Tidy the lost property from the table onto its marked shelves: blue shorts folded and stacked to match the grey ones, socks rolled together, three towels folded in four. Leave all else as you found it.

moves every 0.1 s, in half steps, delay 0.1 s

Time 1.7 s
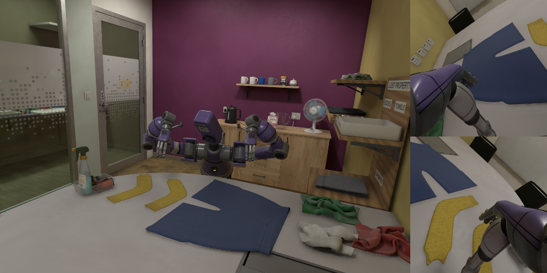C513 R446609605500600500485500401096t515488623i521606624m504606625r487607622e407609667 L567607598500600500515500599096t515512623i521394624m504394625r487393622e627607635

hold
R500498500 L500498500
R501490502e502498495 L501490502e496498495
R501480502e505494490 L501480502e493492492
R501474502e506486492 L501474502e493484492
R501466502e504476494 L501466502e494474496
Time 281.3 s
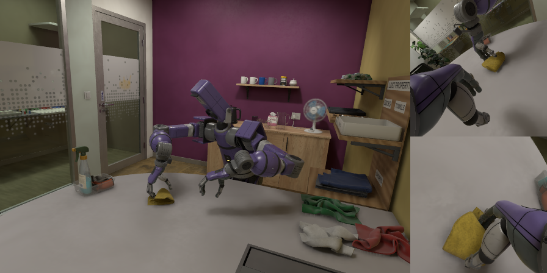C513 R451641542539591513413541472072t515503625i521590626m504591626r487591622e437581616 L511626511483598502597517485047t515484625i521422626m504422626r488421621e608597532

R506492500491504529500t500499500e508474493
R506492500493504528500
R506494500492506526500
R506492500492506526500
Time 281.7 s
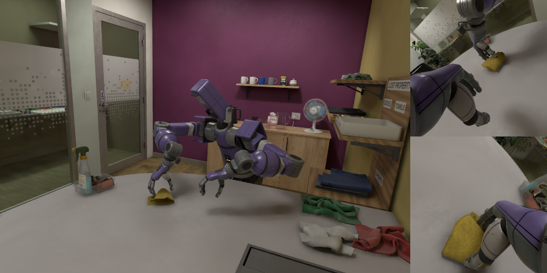C513 R452640541520598506406521473074t514502625i521591626m504591626r487592622e438577615 L511626511483598502597517485047t515484625i521422626m504422626r488421621e608597533

R506494500493504528500
R509500501493502528500
R511510502493502528500
R511514502493502528500
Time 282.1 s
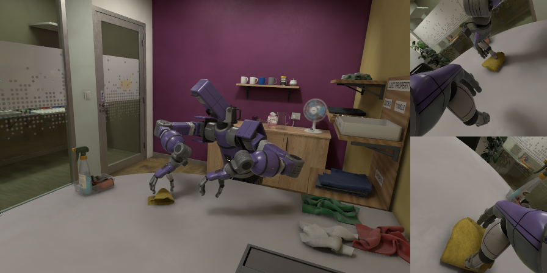C513 R452639541500600500403500475074t514502625i521591626m504591626r487592622e441575612 L511626511483598502597517485047t515484625i521422626m504422626r488421621e608597533

R514514504493502528500
R512514504494502530500e527504474
R512514504494502530500e534502469
R511514502493502528500
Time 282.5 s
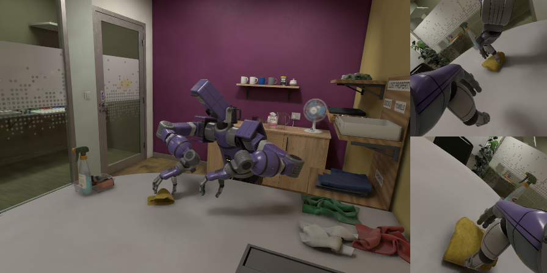C513 R454642542478598495405478477074t514502625i521591626m504591626r487592622e446576607 L511626511483599502597517485047t515484625i521422626m504422626r488421621e608597532

R513516502494502530500
R512516504494502530500e531532474
R511514502493502528500t501501500i500499500m500498500r500498500e525542481
R504512501495502517500t501504500r500495500e510536492
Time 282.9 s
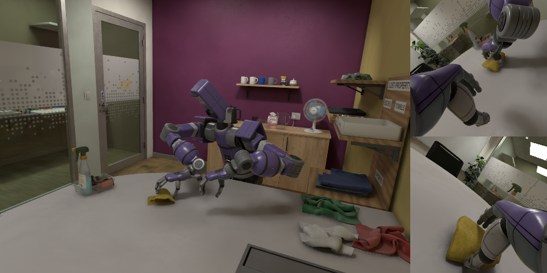C513 R456644542458590491412457480074t514502625i521591626m504591626r487592622e453579601 L511626511483599502597517485047t515484625i521422626m504422626r488421621e608597532

Rt501515500i500493500m500496499e500524500
R496506499501500502500t502527498i499485500m500492499r500496500
R494504500t503539492i499477498m500487498r500496500e495514504
R496504499i500480497m500485498r500491500
